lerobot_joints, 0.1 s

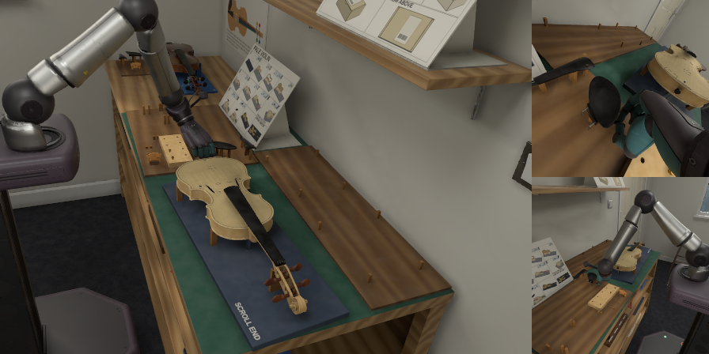R joints -7 54 25 101 97 -58 -17, 550 106 18, 21 8 -97, 33 -94 0, 0, tips 18 36 106, 20 53 108, 7 44 64, -10 42 57, -22 41 52. Torso joints 707. Base. Camera 150 -1195 775, 37 77 -52, 92 -39 8
{"j1.pos": -6.6, "j2.pos": 54.0, "j3.pos": 25.0, "j4.pos": 101.0, "j5.pos": 97.3, "j6.pos": -57.6, "j7.pos": -17.0, "grip.pos": 0, "thumb_x.pos": 17.5, "thumb_y.pos": 36.2, "thumb_z.pos": 106.3, "index_x.pos": 19.5, "index_y.pos": 52.8, "index_z.pos": 108.1, "middle_x.pos": 6.6, "middle_y.pos": 44.4, "middle_z.pos": 64.2, "ring_x.pos": -10.4, "ring_y.pos": 42.0, "ring_z.pos": 57.3, "little_x.pos": -21.8, "little_y.pos": 41.1, "little_z.pos": 52.1, "t1.pos": 707.0, "forward.pos": 0.0, "left.pos": 0.0, "turn_left.pos": 0.0}

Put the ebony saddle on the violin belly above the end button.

{"j1.pos": -5.9, "j2.pos": 51.5, "j3.pos": 25.5, "j4.pos": 103.6, "j5.pos": 97.8, "j6.pos": -57.6, "j7.pos": -16.9, "grip.pos": 0, "thumb_x.pos": 18.4, "thumb_y.pos": 39.8, "thumb_z.pos": 104.2, "index_x.pos": 20.0, "index_y.pos": 49.1, "index_z.pos": 106.0, "middle_x.pos": 6.6, "middle_y.pos": 44.5, "middle_z.pos": 64.2, "ring_x.pos": -10.6, "ring_y.pos": 42.2, "ring_z.pos": 57.1, "little_x.pos": -21.1, "little_y.pos": 40.2, "little_z.pos": 52.7, "t1.pos": 707.0, "forward.pos": 0.0, "left.pos": -0.1, "turn_left.pos": 0.0}
